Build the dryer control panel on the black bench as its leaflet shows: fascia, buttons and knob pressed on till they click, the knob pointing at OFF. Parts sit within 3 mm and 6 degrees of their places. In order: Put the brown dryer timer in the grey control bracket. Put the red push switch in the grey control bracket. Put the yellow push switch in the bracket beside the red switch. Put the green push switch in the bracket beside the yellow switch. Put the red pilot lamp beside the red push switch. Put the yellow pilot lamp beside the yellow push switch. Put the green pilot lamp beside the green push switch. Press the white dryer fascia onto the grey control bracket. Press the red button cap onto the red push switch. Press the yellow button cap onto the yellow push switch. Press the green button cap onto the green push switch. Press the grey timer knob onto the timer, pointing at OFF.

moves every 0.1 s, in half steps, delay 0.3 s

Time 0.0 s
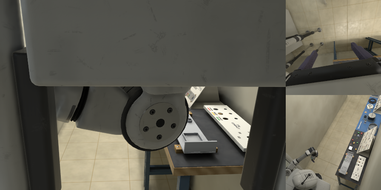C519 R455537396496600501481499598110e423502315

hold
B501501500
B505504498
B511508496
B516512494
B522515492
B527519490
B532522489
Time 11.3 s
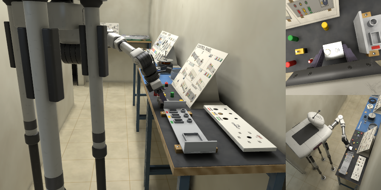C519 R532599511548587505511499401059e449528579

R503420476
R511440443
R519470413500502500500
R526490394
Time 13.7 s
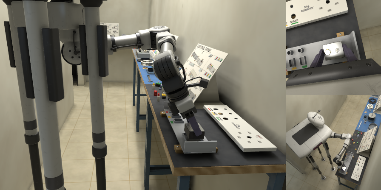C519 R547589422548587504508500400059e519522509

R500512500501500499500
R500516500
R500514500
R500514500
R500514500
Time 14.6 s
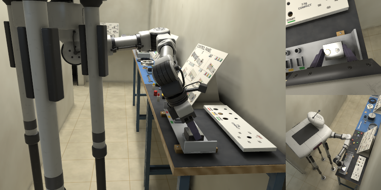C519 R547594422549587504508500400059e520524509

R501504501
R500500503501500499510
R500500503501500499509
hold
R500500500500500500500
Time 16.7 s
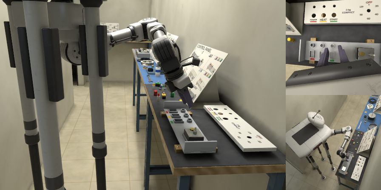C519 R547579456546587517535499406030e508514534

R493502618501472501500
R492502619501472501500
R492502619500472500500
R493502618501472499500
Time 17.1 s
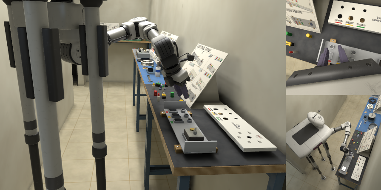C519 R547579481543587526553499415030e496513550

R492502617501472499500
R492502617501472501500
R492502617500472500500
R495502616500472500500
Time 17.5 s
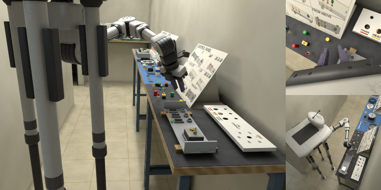C519 R546580505537587534569499428030e482513562

R492502617500472500500
R492502617501472501500
R492502617503472500500
R493502615501472499500
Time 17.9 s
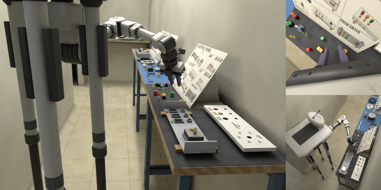C519 R545580530529587540582499443030e468514570

R493500615501472499500
R492500617500472500500
R492502617500472500500
R492502617500472500500
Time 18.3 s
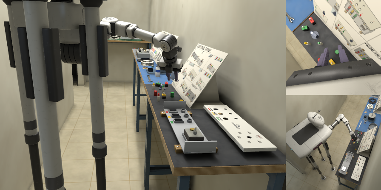C519 R544581554521587546592499460030e457515574

R492502614501472499500
R493506609503472500500
R494514597503476500500
R498524562500484500500
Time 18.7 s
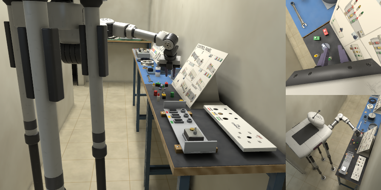C519 R544581578511587549598500479030e452516576

R500528530
R500520508
hold
hold
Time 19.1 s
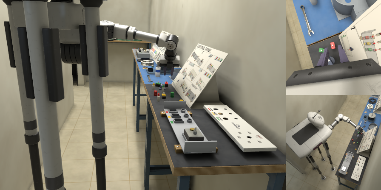C519 R543585595503586550600500494030e451519577

hold
hold
R498512514500498500500
R494528527501496499500
R493550526
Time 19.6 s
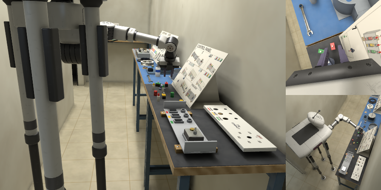C519 R543586595503586550600500494030e451521577

R497560516
R499552507
R500534503
R500514500
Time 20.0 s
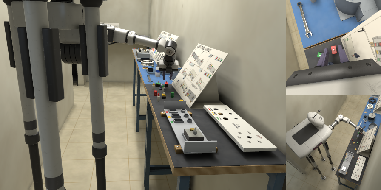C519 R542593600503586551600499496030e451524578

hold
hold
R500500500500500500470
hold
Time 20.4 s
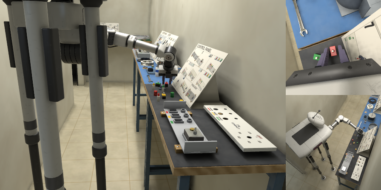C519 R542600600503586551600499495030e452528578

hold
hold
hold
hold
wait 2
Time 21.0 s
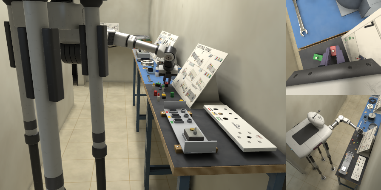C519 R542600600503586551600499495017e452528578

R500476500
R500450497
R498426485500504500500
R500422465500512500500
R501444431501524501500
R501474404501534501500
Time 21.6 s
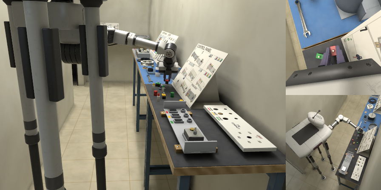C519 R542591599504586551600499495017e450523578

R501496388499540501500
R503500387499542501500
R502502384500542500500
R502502384500542500500
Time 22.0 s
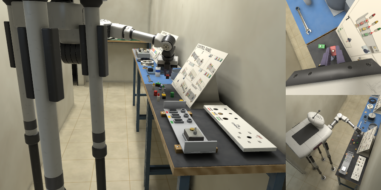C519 R541583585513585550597499477017e447518578

R502500384500540500500e508488497
R501500385499540501500
R502500384499542501500
R502502384499542501500
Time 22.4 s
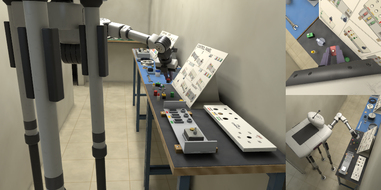C519 R541583561527586544586500449017e446516577

R501502382500540500500
R501500382500540500500
R501500382500542500500
R500500384500542500500
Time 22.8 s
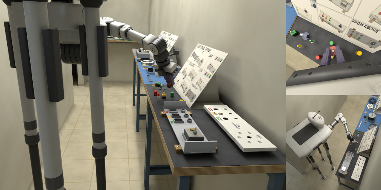C519 R541583537538586535568500427017e451515576

R500500384499542499500
R501500382497540500500e561496477
R499500381499540501500
R498502385500540500500
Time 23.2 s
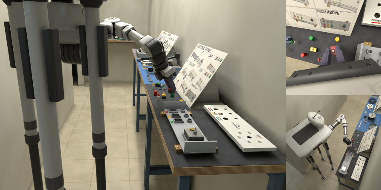C519 R540583512547585523544500410017e461515573

R499518402500534500500
R500534428500526500500
R501540460500514500500
R501534484
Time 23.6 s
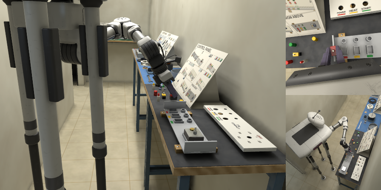C519 R539583489551586509517500401017e474515567

R500520497
hold
hold
hold
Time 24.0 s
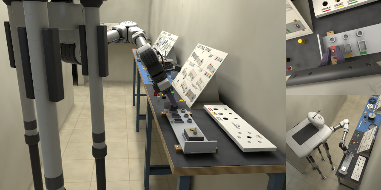C519 R539591481551586504508500400017e483519563

R499506501
R497512500497502500500
R499514499
R500514500500500500500
R500518500
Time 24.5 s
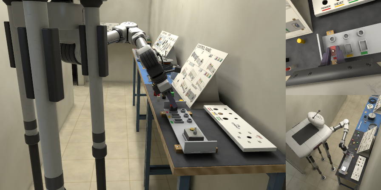C519 R538592481551586504508500400017e483520563

R501514501
R500510500
hold
hold
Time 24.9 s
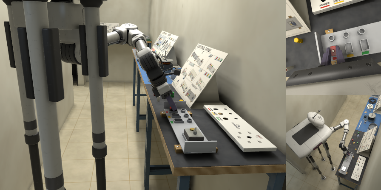C519 R538594481551586504508500400017e483522564

R500506500
R500502500499500501510
R500500500499500501509
R500500500500500500500
hold
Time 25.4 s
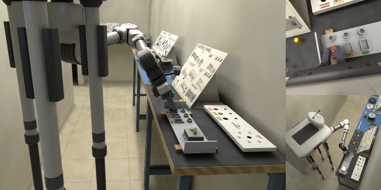C519 R538594481552586504508500400017e483522564

hold
hold
hold
hold
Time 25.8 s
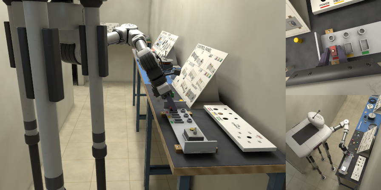C519 R538594481551586504508499400026e483522564

R499478501
R499456507500500500516
R493448532e452462521
R488456562500500503500
R485474589
R484494599499502504500
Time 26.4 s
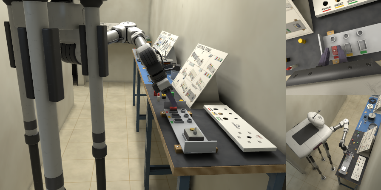C519 R538588482552586503508499400026e481520564

R483506606
R483506606500502503500
R482506607500500503500e388498517
R483506606500500503500e394496510
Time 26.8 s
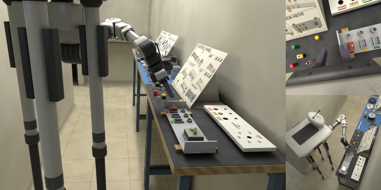C519 R536584500550587503507499400042e462515573

R483506606500500503500
R483506603500502503500
R485506591
R488506570
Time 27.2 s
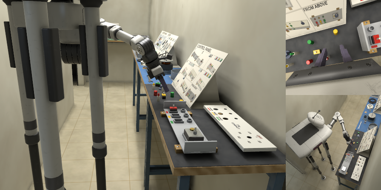C519 R533585522548588503507500400042e439516578

R493504537
R498500514
hold
hold
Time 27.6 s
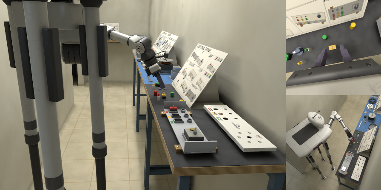C519 R530587539548588503506500400042e423517578

R511516502
R521532503499498501500
R520550502
R511556502
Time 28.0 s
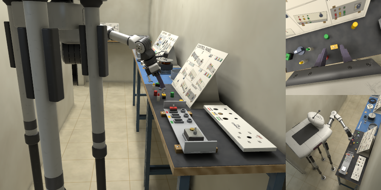C519 R531587540548588503506500400042e422517578

R503548500
R499532501
R500516500
hold
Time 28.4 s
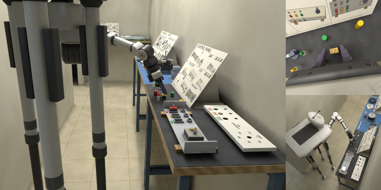C519 R534597540547588503507499400042e427523580

R500500500
R499500501500500500460
R500500500500500500460
R500500500500500500460
hold
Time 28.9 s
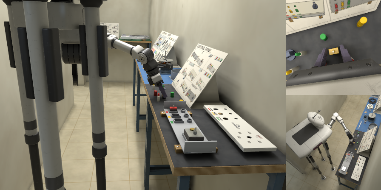C519 R534600540547588503507499400042e428526580

R500500500500500500461
hold
hold
hold
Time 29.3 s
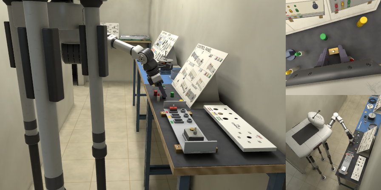C519 R534600540547588503507499400029e428526580

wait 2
R500476500
R499452499500502500500e491464495
R499430489500508500500e492448490
R501424474500514500500e495454490
R506444457500524500500e504474496
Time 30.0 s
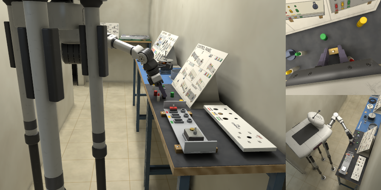C519 R534598540547588503507499400029e428525580

R508472443500534500500e516492501
R509492436499538499500e521504503
R508498434499540499500
R507500436500540500500
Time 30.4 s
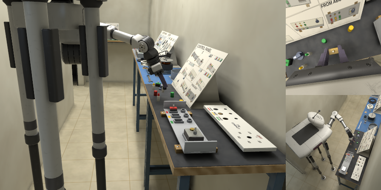C519 R534585536547588498497500400029e427516578

R508500437500540500500
R509500436500538500500
R507500436500538500500
R507500436500538500500
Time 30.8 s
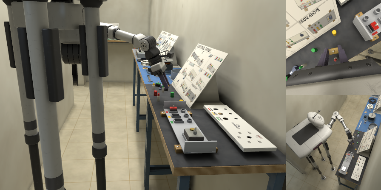C519 R535584523545588486470500405029e432517579

R507500436500540500500
R507498436500540500500
R505498437500538500500
R505500437497538500500
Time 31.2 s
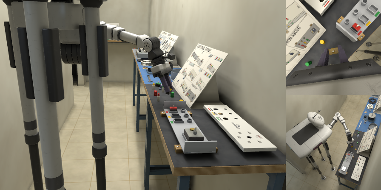C519 R536584510540588474445500416029e441520579

R505500437497538500500
R505500437500538500500
R504500439501540499500
R504500439500540500500
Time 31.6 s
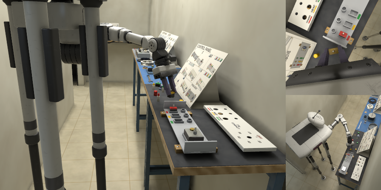C519 R537584496531588464424500435029e451523578

R507498439500538500500
R505498437500538500500
R504502439500538500500
R504518447500534500500
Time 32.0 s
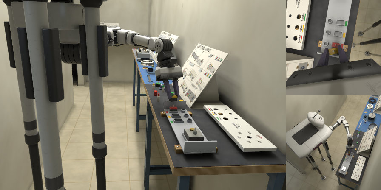C519 R538584484520588457409500458029e463526575

R503532455499530499500
R504536471499518499500
R501532487500508500500
R501520499
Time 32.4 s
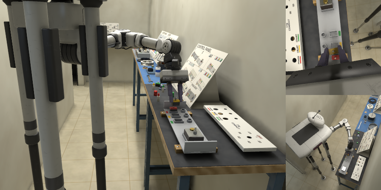C519 R538585471508588454401500484029e476530569

hold
hold
hold
R499506499500498500500
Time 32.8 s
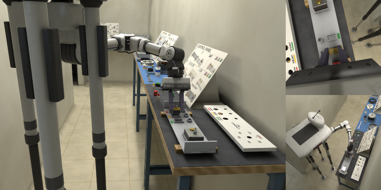C519 R538591467504588453400501492029e480534567

R497512497
R497514497
R500514500
R500514500
R500514500
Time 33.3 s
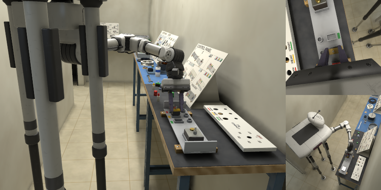C519 R538593467504588453400501492029e480534567

hold
R500506500
hold
hold
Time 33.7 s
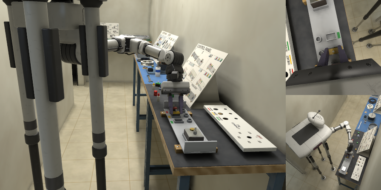C519 R538595467505588453400501491029e480535567

R500502500
R500500500500500500510
R500500500500500500509
hold
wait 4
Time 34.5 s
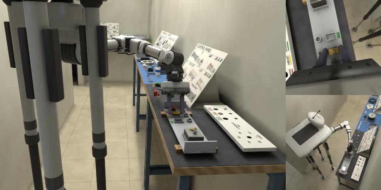C519 R538595467504588453400500491038e480535567

hold
R499476501
R499454507500498500492
R495446533500492500500
R491454564499484499500
R488472591499478499500
R487490604500474500500
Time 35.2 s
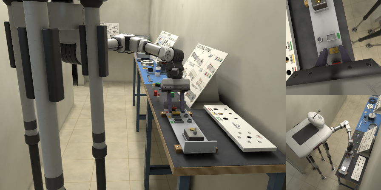C519 R538591468505588453400500491038e479533567

R487500610499472501500
R487502610499472501500
R487504610497474500500
R486504611500474500500
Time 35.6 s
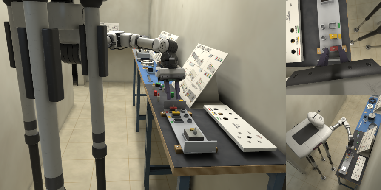C519 R537584484512588454403501477030e464530575

R486502611500472500500
R486502611500472500500
R486502611500472500500
R486502611500472500500
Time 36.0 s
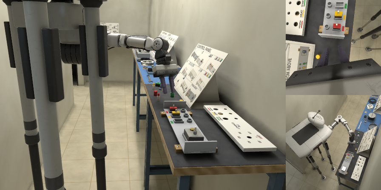C519 R535585507521587455409500458030e444532580

R486502611500472500500
R486502611499474499500
R488502613499474499500
R488502613500472500500
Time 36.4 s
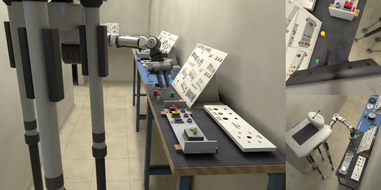C519 R532585530529587460419500441030e428533581

R488502613500472500500
R486500611500472500500
R486500611500472500500
R488502613500472500500
